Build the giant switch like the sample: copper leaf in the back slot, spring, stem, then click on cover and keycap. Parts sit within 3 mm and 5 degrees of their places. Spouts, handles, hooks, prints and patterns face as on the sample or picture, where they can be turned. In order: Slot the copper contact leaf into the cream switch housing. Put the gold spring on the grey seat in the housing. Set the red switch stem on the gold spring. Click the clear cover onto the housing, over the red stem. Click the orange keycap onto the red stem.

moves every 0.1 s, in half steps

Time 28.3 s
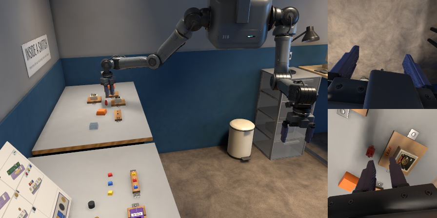C523 R402642655501600500571499570030e486577632 L643641487500600500400500506094e659598575

R480504490502534501500
R480504490502534501500
R481506493500536500500
R483506493499536502500
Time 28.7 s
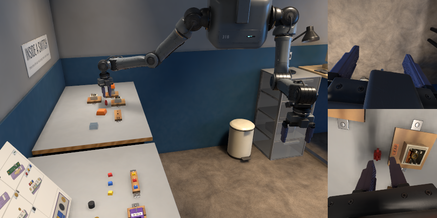C523 R398643653501600500588499548030e483575631 L642641487500600500400500506094e659598575

R485506494499536502500
R490510494500536500500
R491512495502534501500
R496516499502520501500
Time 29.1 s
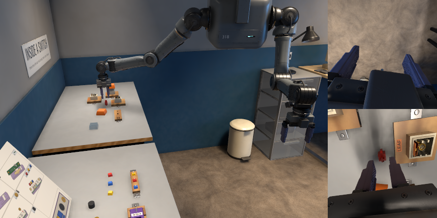C523 R396646652500600500597500524030e481574629 L642641487500600500400500506094e659598575

R500518500500506500500
R499510502
hold
R500500500
hold
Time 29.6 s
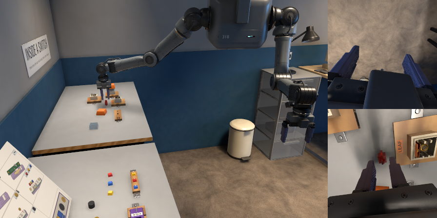C523 R396648652500600500597500523030e480573630 L642641487500600500400500506094e659598575

R500504500
R500518500
R497534501
R499532502
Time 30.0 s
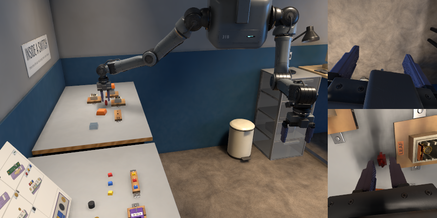C523 R396652652500600500597500523030e479571630 L643641487500600500400500506094e659598575

R500520500500500500482
R500512500
hold
hold
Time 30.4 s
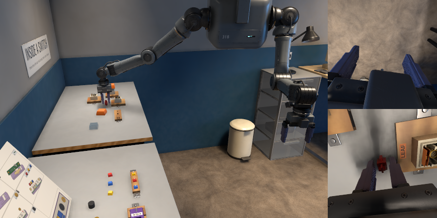C523 R396655652500600500597500523025e477569631 L643641487500600500400500506094e659598575

R500500500
hold
hold
R500500500500500500494
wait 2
R500490500
R500476500
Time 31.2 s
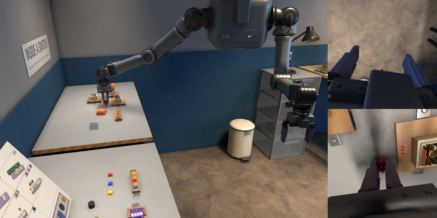C523 R396654652500600500597500523017e478570630 L643641487500600500400500506094e659598575

R506460502
R515448506
R533442515
R553442525498502499500
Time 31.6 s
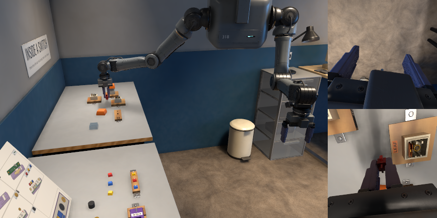C523 R399643654500600500597500523017e485577629 L642641487500600500400500506094e659598575

R566456530498504499500
R569476531
R557500524501502498500
R537520516
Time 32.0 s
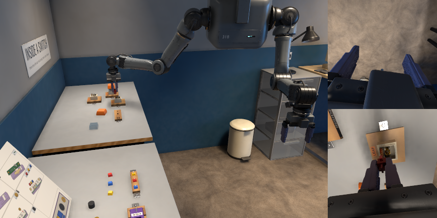C523 R413637660500600500598500521017e495586626 L643641487500600500400500506094e659598575

R516524508
R505522504
R500514500
hold
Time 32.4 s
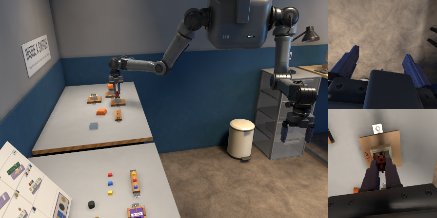C523 R415642661500600500598500521017e497587627 L643641487500600500400500506094e659598575

hold
hold
R500502500
R500506500
R500508500500502500500
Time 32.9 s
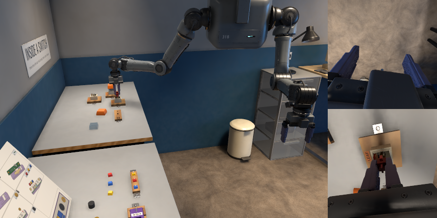C523 R415642661500600500598500521017e497587627 L643641487500600500400500506094e659598575

R500510500
R500510500
R500510500
R500508500
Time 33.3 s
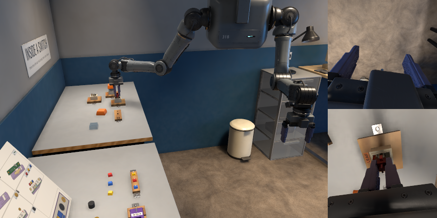C523 R415645661500600500598500520017e497587628 L643641487500600500400500506094e659598575

hold
hold
hold
R500500500500500500510
R500500500500500500509
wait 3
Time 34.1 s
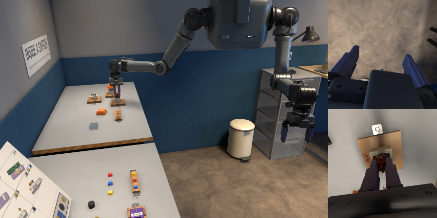C523 R415645661500600500598500520024e497587628 L643641487500600500400500506094e659598575

hold
hold
hold
R500478500
R500458496500500500535
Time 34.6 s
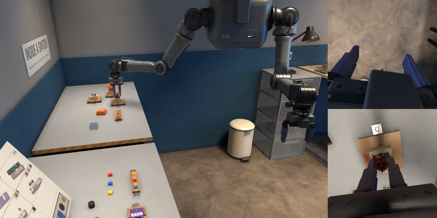C523 R415645661500600500598500520026e497587627 L643641487500600500400500506094e659598575

R493460469500502500500
R487476439
R482490414500502500500
R479496400
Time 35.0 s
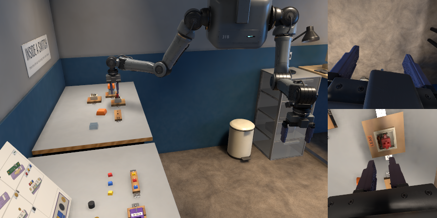C523 R413637652500600500598500519028e496588620 L643641487500600500400500506094e659598575

R478500395500502500500
R478502395
R478506397498502499500
R478508397
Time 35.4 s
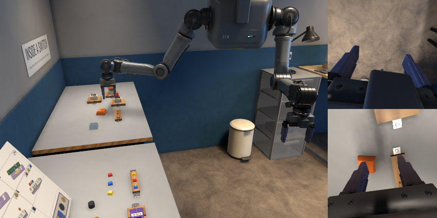C523 R408638626500600500599500517061e495589612 L643641487500600500400500506094e659598575

R478508397500502500500
R478510397
R478510397
R478512397499502502500
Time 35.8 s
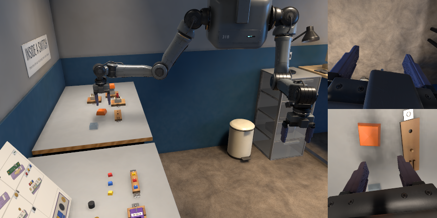C523 R403640603500600500599500516061e492587606 L643641487500600500400500506094e659598575

R480514396
R480518398
R478522397498502499500
R477524403
